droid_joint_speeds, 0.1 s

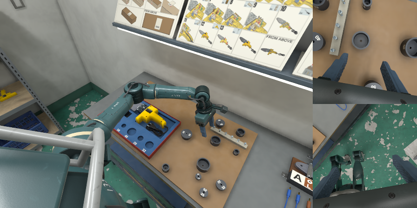R joints -15 135 40 96 -44 99 -147, 381 -292 1159, 0 0 -100, 0 -100 0, 110. L joints 89 49 -86 78 -82 76 -29, 577 268 904, 18 -27 -94, -84 -54 0, 69. Torso joints 313. Base. Camera 219 -112 1561, 18 68 -71, 96 -29 -4

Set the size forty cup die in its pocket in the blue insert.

[0.00, 0.00, 0.00, 0.00, 0.00, 0.00, 0.00, 0.00, -0.11, -0.66, 0.05, -0.93, 0.11, 0.07, -0.82, 0.38, 0.000, 0.000, 0.000, 0.00]
